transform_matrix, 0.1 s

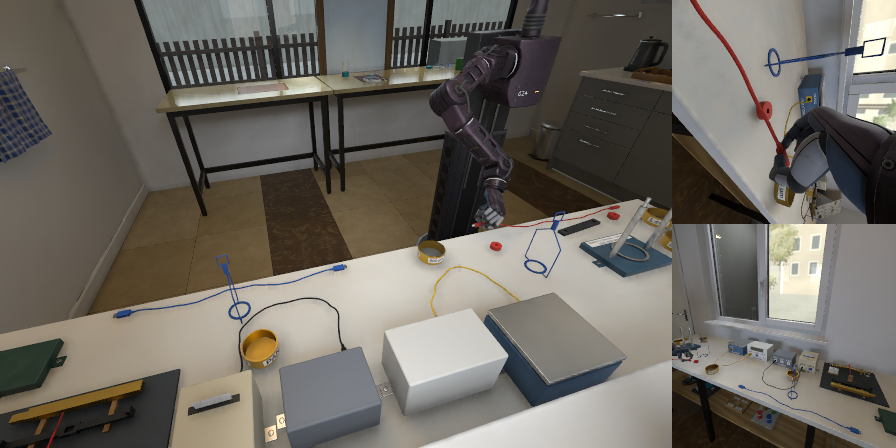R 470 -391 55, 0 -62 -78, 100 -1 0, 3, tips 15 26 91, 16 46 92, 6 37 54, -8 34 49, -18 34 44. Base. Camera 1083 -998 616, -79 19 -58, 26 96 -4
matrix: 0.007 1.000 -0.005 0.470 0.783 -0.009 -0.622 -0.391 -0.622 0.001 -0.783 0.055; gripper: 0.003; thumb: 0.015 0.026 0.091; index: 0.016 0.046 0.092; middle: 0.006 0.037 0.054; ring: -0.008 0.034 0.049; little: -0.018 0.034 0.044
base: 0.000 0.000 0.000

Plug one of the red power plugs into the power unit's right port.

matrix: 0.008 1.000 -0.006 0.484 0.783 -0.010 -0.622 -0.436 -0.622 0.000 -0.783 0.060; gripper: 0.000; thumb: 0.015 0.028 0.089; index: 0.017 0.041 0.089; ring: -0.008 0.035 0.049; little: -0.018 0.035 0.044
